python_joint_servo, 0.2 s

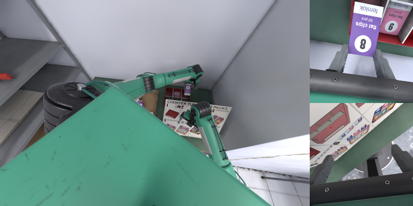R joints 24 5 -53 106 24 -115 60, 424 23 1010, 0 0 -100, 0 -100 0, 110. L joints 51 16 -53 57 34 -79 -117, 756 207 965, 21 12 -97, -53 85 -1, 48. Torso joints 882. Base. Camera 109 45 1658, 40 33 -85, 64 -77 0
right.servo_j([0.411, 0.090, -0.918, 1.850, 0.415, -2.006, 1.047])
right.gripper.move(0.110)
left.servo_j([0.887, 0.283, -0.920, 0.988, 0.595, -1.387, -2.044])
left.gripper.move(0.048)
torso.move(0.882)
base.move(0.000, 0.000, 0.000)

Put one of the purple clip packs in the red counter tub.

left.servo_j([0.877, 0.271, -0.924, 0.949, 0.589, -1.350, -2.052])
left.gripper.move(0.038)
